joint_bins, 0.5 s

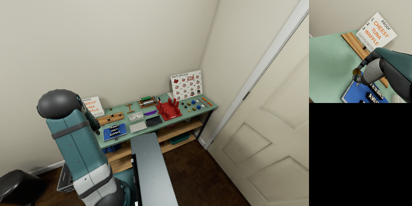R joints 72 32 123 -12 1, 235 -479 74, 1 0 -100, 31 -95 0, 11, tips 15 28 124, 15 64 125, 6 45 65. Torso joints 637. Base. Head -105 41. Camera -82 91 797, -20 -73 -66, -97 26 0

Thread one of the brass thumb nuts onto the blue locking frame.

141 137 123 124 126 0 128 128 128 128 128 128 128 128 128 128 128 128 128 128 128
